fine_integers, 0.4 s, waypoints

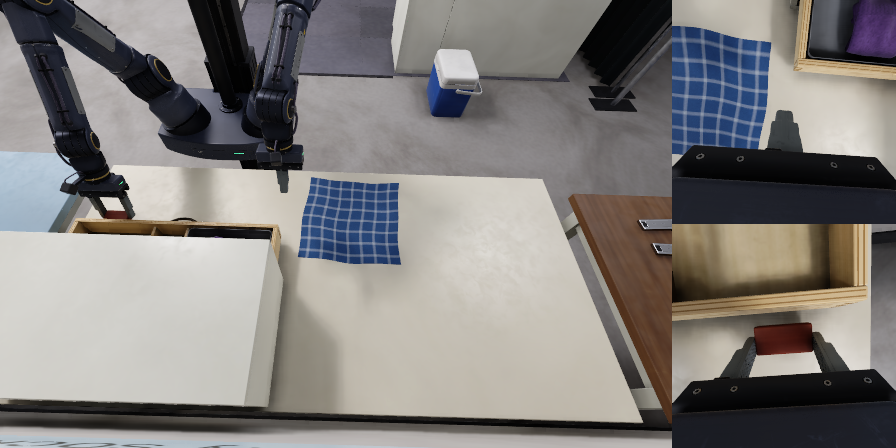R 472 -233 53, 31 0 -95, 0 -100 0, 69. L 439 268 158, 25 0 -97, 0 -100 0, 0. Base. Camera 955 407 824, -52 1 -85, -2 100 2
47229,-23286,5282,-30999,-21,-4988,6889,43945,26775,15789,-31146,65,-4004,0,0,0,0

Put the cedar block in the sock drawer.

46995,-23012,11478,-30977,-285,-4935,5890,52878,21426,13458,-31154,56,-4076,0,1,-20,-1
